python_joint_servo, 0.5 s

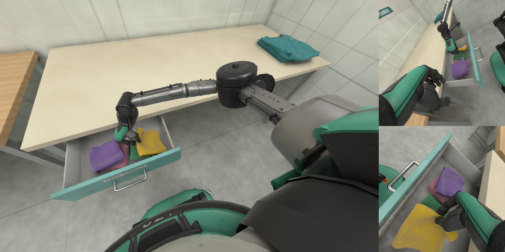R joints 82 13 -101 79 83 -56 -20, 451 65 740, -1 -32 -95, 4 95 -32, 3, tips 17 33 125, 22 51 126, 9 51 126, -13 48 121, -28 49 110. L joints 71 101 -70 97 136 -69 -77, 398 445 941, 4 -10 -99, -46 88 -10, 37, tips 15 -21 125, 21 -72 125, 4 -73 126, -12 -72 121, -27 -75 109. Torso joints 227. Base. Head -23 49. Camera 132 -30 1265, 49 -26 -83, -39 -92 6
right.servo_j([1.439, 0.219, -1.763, 1.383, 1.455, -0.974, -0.357])
right.gripper.move(0.003)
right.move_thumb(0.017, 0.033, 0.125)
right.move_index(0.022, 0.051, 0.126)
right.move_middle(0.009, 0.051, 0.126)
right.move_ring(-0.013, 0.048, 0.121)
right.move_little(-0.028, 0.049, 0.110)
left.servo_j([1.239, 1.758, -1.222, 1.687, 2.377, -1.200, -1.336])
left.gripper.move(0.037)
left.move_thumb(0.015, -0.021, 0.125)
left.move_index(0.021, -0.072, 0.125)
left.move_middle(0.004, -0.073, 0.126)
left.move_ring(-0.012, -0.072, 0.121)
left.move_little(-0.027, -0.075, 0.109)
torso.move(0.227)
base.move(0.000, 0.000, 0.000)
head.move(-0.400, 0.849)

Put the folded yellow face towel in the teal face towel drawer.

right.servo_j([1.421, 0.223, -1.748, 1.376, 1.460, -0.940, -0.377])
right.gripper.move(0.000)
right.move_thumb(0.020, 0.072, 0.107)
right.move_index(0.019, 0.031, 0.116)
right.move_middle(0.005, 0.039, 0.120)
right.move_ring(-0.013, 0.047, 0.121)
right.move_little(-0.027, 0.049, 0.110)
left.move_thumb(0.015, -0.020, 0.124)
left.move_index(0.021, -0.073, 0.126)
left.move_middle(0.004, -0.073, 0.125)
left.move_little(-0.028, -0.075, 0.109)
